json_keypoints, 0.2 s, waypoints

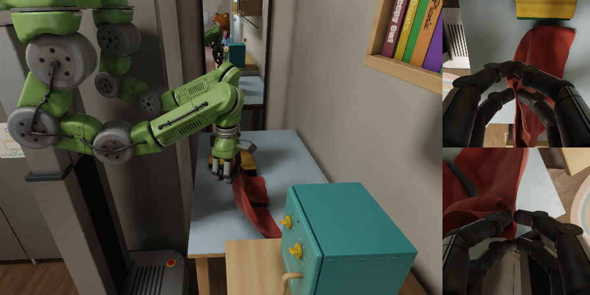R 435 -142 974, 0 0 -100, -50 -86 0, 0, tips 19 -9 145, 18 5 143, -18 5 143, -18 -5 143. L 452 94 980, -1 0 -100, 100 -1 -1, 0, tips 19 1 146, 18 -8 147, -18 -7 147, -18 7 147. Base. Camera 401 -803 1444, 2 88 -48, 100 -4 -2
{"right": {"points": [434.8, -141.9, 1094.3, 440.4, -133.0, 974.4, 430.3, -150.3, 974.3], "thumb": [18.8, -9.3, 144.8], "index": [18.4, 4.8, 142.8], "middle": [-18.4, 4.6, 142.8], "ring": [-18.4, -4.6, 142.8]}, "left": {"points": [452.9, 94.2, 1099.8, 462.1, 93.9, 979.7, 442.1, 94.1, 979.8], "thumb": [18.8, 1.1, 146.3], "index": [18.4, -7.5, 147.4], "middle": [-18.4, -7.3, 147.4], "ring": [-18.4, 7.5, 147.0]}, "base": [0.0, 0.0, 0.000]}

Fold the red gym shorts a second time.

{"right": {"points": [436.3, -141.6, 1093.9, 440.9, -133.1, 973.9, 430.8, -150.3, 973.9], "thumb": [18.5, 20.8, 125.9], "index": [18.4, -32.3, 114.3], "middle": [-18.4, -30.6, 115.5], "ring": [-18.4, 30.6, 115.5]}, "left": {"points": [453.4, 94.2, 1099.6, 462.7, 93.8, 979.5, 442.7, 94.0, 979.6], "thumb": [18.6, -31.9, 120.6], "index": [18.4, 39.3, 107.8], "middle": [-18.4, 40.1, 106.8], "ring": [-18.4, -39.7, 108.4]}, "base": [-0.2, 0.4, 0.000]}
